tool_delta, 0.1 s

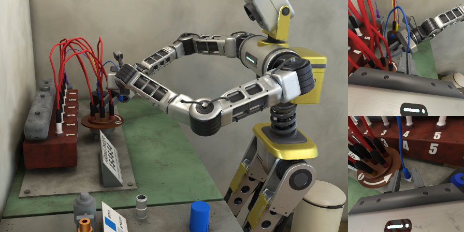R -250 519 1434, -61 55 -56, -67 1 74, 30. L -168 405 1360, -19 41 89, 98 0 21, 2. Base. Camera 608, 2 35 94, 100 -4 0

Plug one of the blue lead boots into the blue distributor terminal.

R499500498500500500500 L500500500500500500498 B500500500
